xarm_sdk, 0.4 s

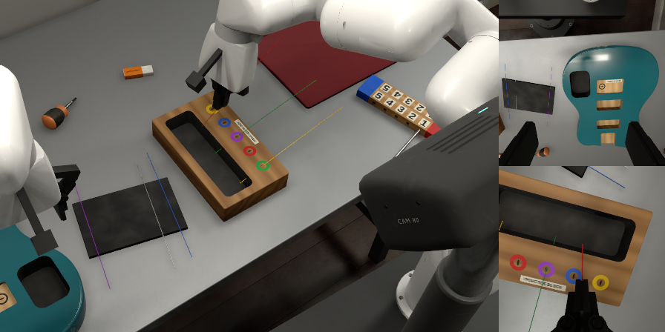R 537 -145 112, -6 18 -98, 95 31 0, 0. L 338 299 288, 0 0 -100, 0 100 0, 89. Camera -248 387 1164, 47 -37 -80, -54 -84 7
right.set_servo_cartesian([536.7, -144.6, 111.6, -179.8, -11.0, 107.9])
right.set_gripper_position(0)
left.set_servo_cartesian([337.6, 298.6, 287.8, -180.0, 0.0, -180.0])
left.set_gripper_position(850)

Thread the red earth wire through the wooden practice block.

right.set_servo_cartesian([568.5, -196.9, 100.0, -179.9, -7.3, 94.5])
left.set_servo_cartesian([337.6, 298.5, 287.8, -180.0, 0.0, -180.0])
